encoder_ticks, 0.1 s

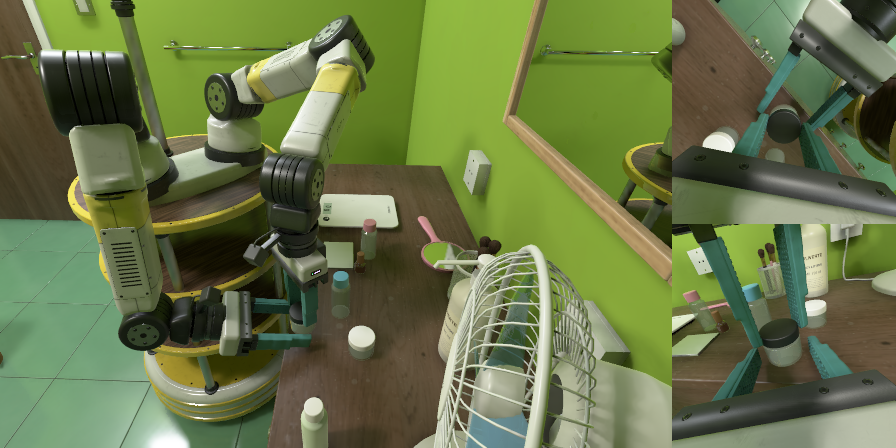R joints 7 61 -17 112 103 77 7, 629 -71 25, 48 83 -29, 87 -50 0, 68. L joints 9 63 54 87 -62 68 142, 632 -66 67, 0 0 -100, -99 16 0, 46. Camera 1012 -341 573, -60 57 -56, 68 73 1
2128,2740,1859,3319,3225,2925,2131,68,2154,2769,2661,3035,1345,2821,3668,46

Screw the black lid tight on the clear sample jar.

2129,2739,1859,3319,3224,2925,2131,33,2154,2769,2661,3034,1345,2821,3668,34
